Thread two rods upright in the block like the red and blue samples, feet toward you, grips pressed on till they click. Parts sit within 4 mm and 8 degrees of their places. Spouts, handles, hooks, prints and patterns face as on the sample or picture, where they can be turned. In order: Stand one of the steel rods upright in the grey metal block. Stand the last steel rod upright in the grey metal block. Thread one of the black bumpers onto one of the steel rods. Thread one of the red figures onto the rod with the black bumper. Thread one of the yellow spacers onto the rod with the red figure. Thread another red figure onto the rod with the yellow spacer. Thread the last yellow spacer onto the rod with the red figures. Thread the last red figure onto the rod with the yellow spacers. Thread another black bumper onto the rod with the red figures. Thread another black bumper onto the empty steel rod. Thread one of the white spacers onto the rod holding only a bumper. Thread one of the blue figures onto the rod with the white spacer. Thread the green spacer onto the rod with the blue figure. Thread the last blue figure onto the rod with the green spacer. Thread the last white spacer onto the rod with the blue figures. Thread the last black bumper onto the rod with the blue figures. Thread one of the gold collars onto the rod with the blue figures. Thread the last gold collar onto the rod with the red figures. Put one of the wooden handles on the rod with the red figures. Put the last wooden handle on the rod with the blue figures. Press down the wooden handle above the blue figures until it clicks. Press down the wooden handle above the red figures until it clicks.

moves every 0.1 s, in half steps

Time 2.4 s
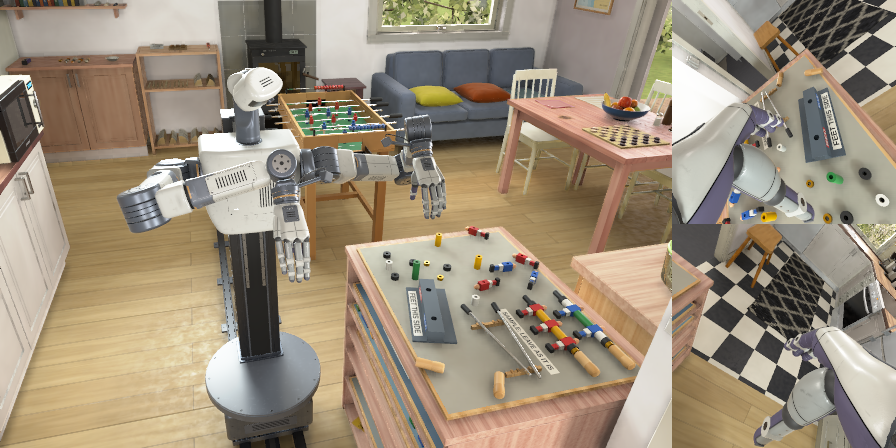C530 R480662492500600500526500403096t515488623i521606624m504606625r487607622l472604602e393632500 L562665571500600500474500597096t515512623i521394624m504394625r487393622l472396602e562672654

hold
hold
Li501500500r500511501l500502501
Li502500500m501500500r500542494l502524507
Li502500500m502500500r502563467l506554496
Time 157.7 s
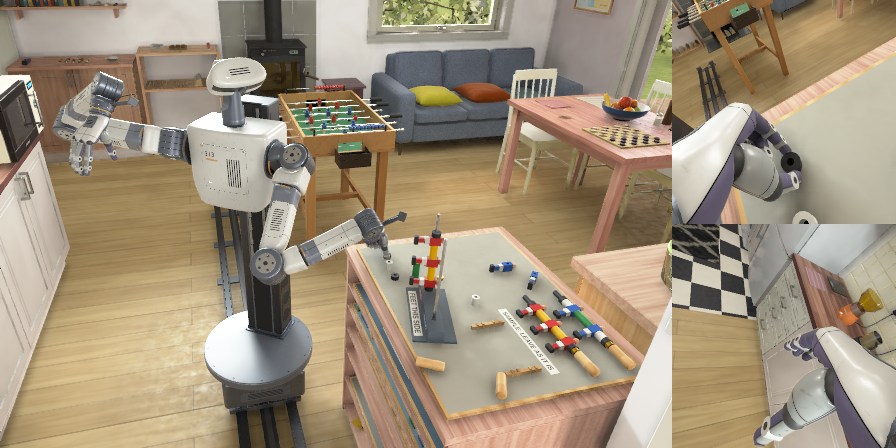C530 R330644588500600500467500406096t515488623i521606624m504606625r487607622l472604602e281637655 L544726602535593504508502400013t515476625i516442625m507456570r490460562l479461556e453710556

Lm500500497r500500497l500500498
Lm500500497r500499497l500500498
hold
L501500502m500500497l500499499
L501480502502502499500
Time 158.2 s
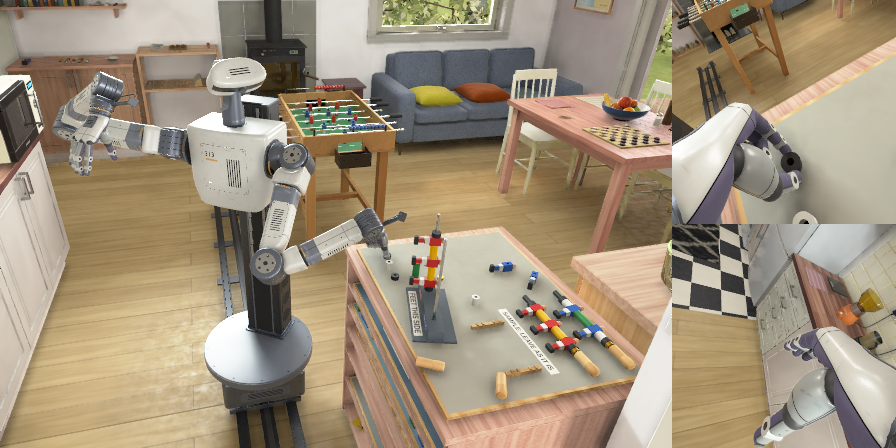C530 R330644588500600500467500406096t515488623i521606624m504606625r487607622l472604602e281637655 L544726602535594505508502400012t515476625i516442625m507456566r490459558l479460553e453710556

L500456496502506499500r499499499l500499499
L497434474500510500500t501493499i501505499
L494422453498512501500i500504499m500500502r500500501l500500501
L492420438498512501500t501494499
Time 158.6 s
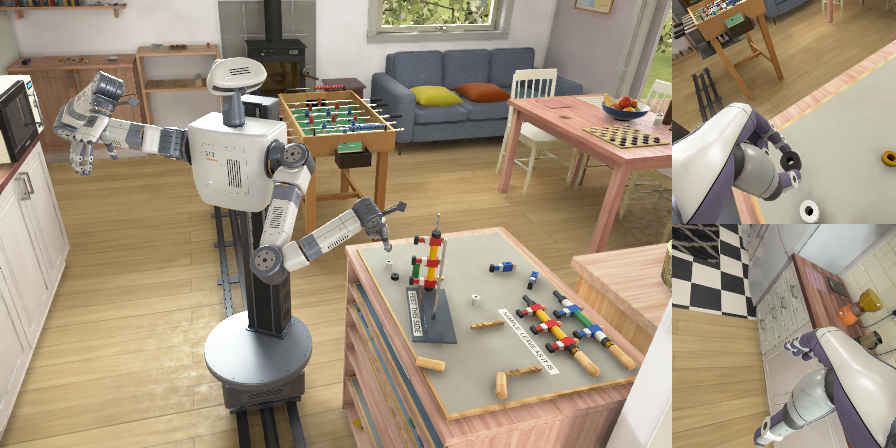C530 R330644588500600500467500406096t515488623i521606624m504606625r487607622l472604602e281637655 L544713597535594502501502400012t515474625i516440626m507456565r490458558l478459553e454704551

L492422431498512501500i501506498m499500502r500500502l501501502
L492424426498512501500t501494499i501507498
L493424423498512501500t501493499
L494426422498510501500t501492499i501508498r500500499l500500499
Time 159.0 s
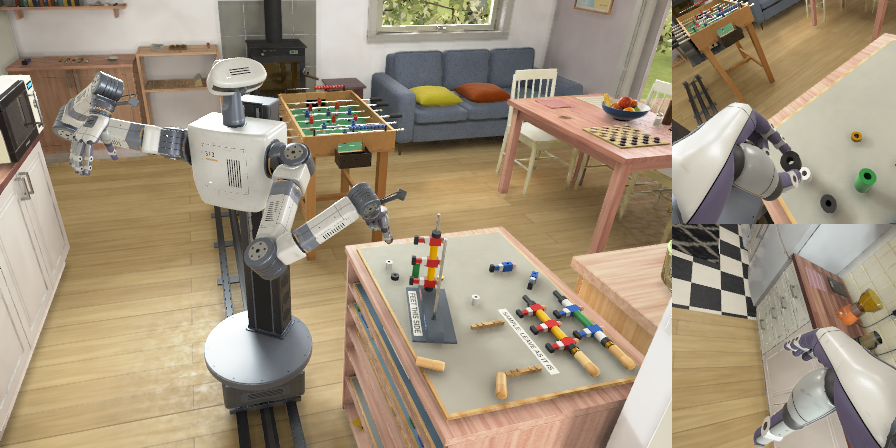C530 R330644588500600500467500406096t515488623i521606624m504606625r487607622l472604602e281637655 L542696581534594498493501400012t515475625i516440625m506456567r490458560l479460554e453694544

L498428420498510501500t501491498m500500499
L502432420498510501500m500500498r500499498l500499498
L506434418498510501500
L509436419500510500500t501492498
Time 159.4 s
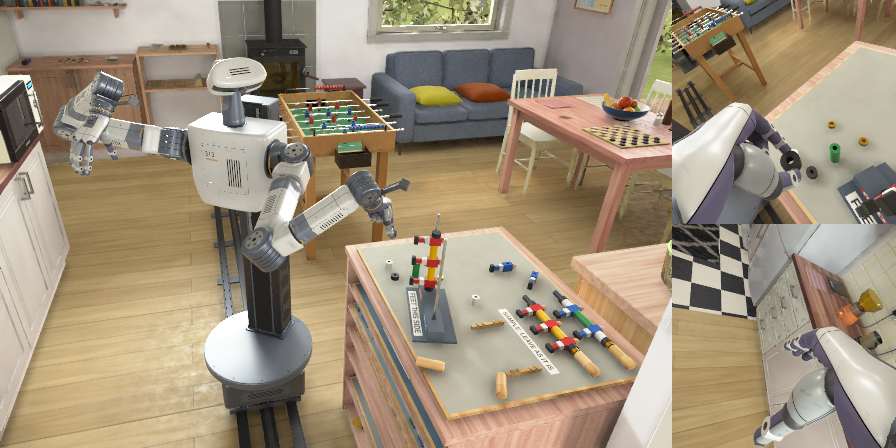C530 R330644588500600500467500406096t515488623i521606624m504606625r487607622l472604602e281637655 L542681564533594495486500401011t515474625i515440626m506456565r490458558l478459553e453683538

L515438418499510498500
L520440415499510498500
L523442415500508500500
L526444413500508500500
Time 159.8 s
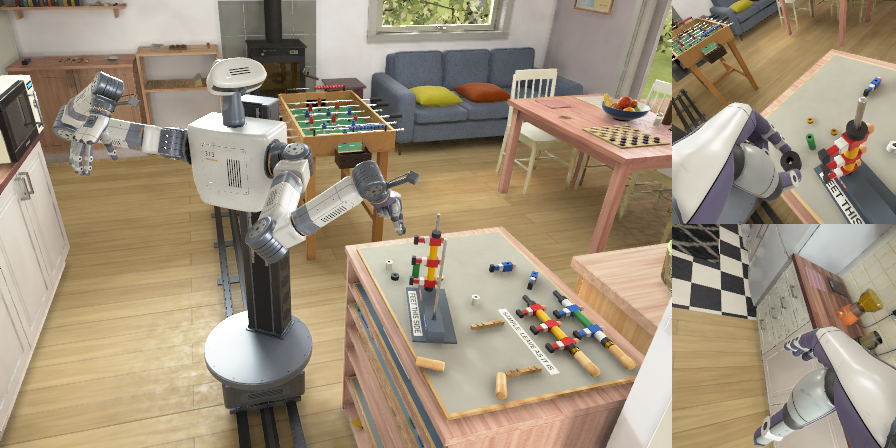C530 R330644588500600500467500406096t515488623i521606624m504606625r487607622l472604602e281637655 L546668546533594493479501402011t515474624i516440626m506456565r490458558l478459552e458672534

L531448413499508498500
L537450412501508497500
L540452412501508497500e532426488
L542456416501508497500e532418491
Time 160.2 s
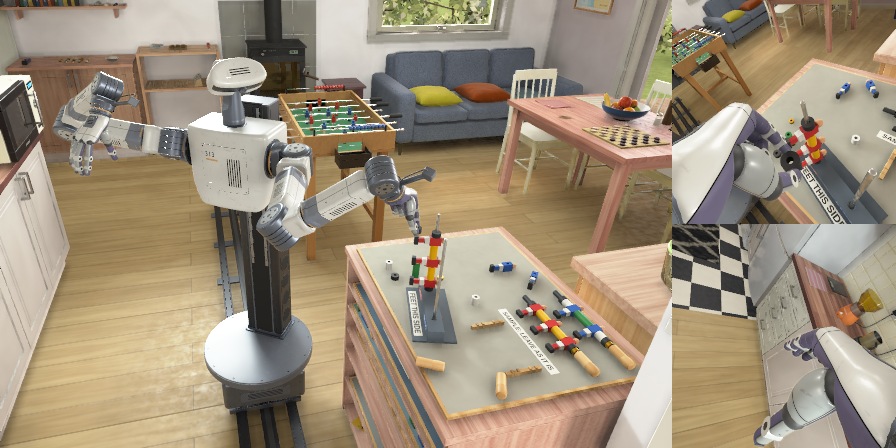C530 R330644588500600500467500406096t515488623i521606624m504606625r487607622l472604602e281637655 L554657527534594493474502403011t515474624i516440626m506456565r490458558l478459552e466659531

L539462424499510498500
L535476445499510498500
L530488464499508498500
L518498483
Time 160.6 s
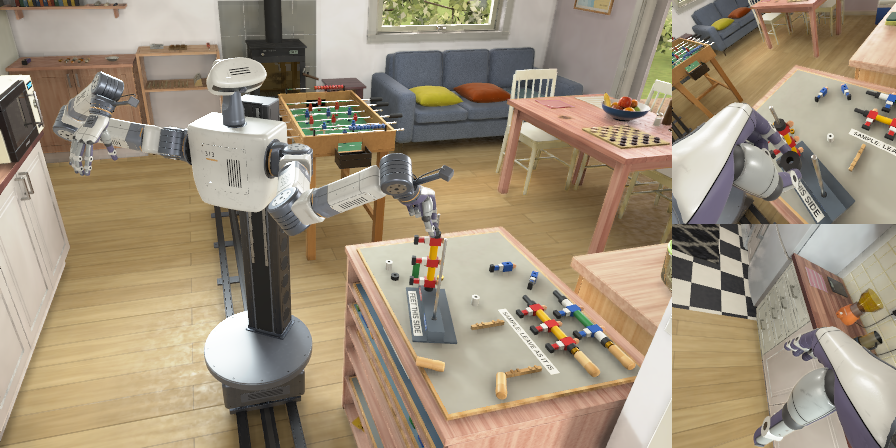C530 R330644588500600500467500406096t515488623i521606624m504606625r487607622l472604602e281637656 L561651515535593492468503405011t515474624i516440626m506456565r490458558l478459552e474649530

L506500494t501494499i501506498
Lt500495499m500500501r500501501l501501501
Lm500500502r500501502
L502500499l500501502
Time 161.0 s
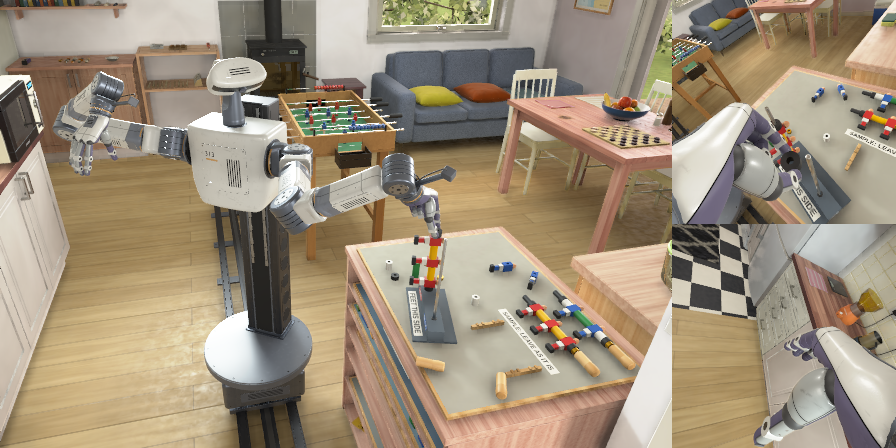C530 R330644588500600500467500406096t515488623i521606624m504606625r487607622l472604602e281637655 L562651514535593491468503405012t515475625i516440625m506456566r490459559l479460553e475649530

L512502497499500503500m500500502
L524504498
L529506497499500505500
L526506497
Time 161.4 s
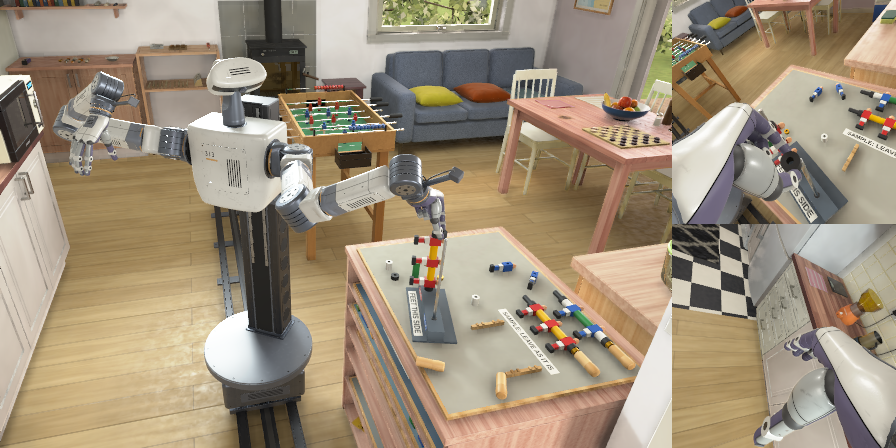C530 R330644588500600500467500406096t515488623i521606624m504606625r487607622l472604602e281637655 L566652513533594490468502405012t515475625i516440625m506456568r490459560l478460554e479647531

L515510498
L504516500
L499526498
L499540498500502500500
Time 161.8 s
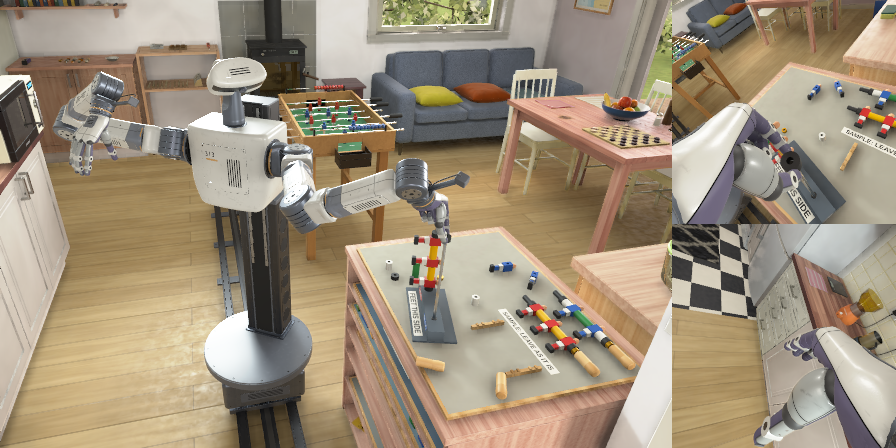C530 R330644588500600500467500406096t515488623i521606624m504606625r487607622l472604602e281637655 L568655513532594490468501405012t515475625i516440625m506456568r490459560l478460554e480649531

L500564500e483540498
L500586500e477550500
L500600500500502500500
L500606500
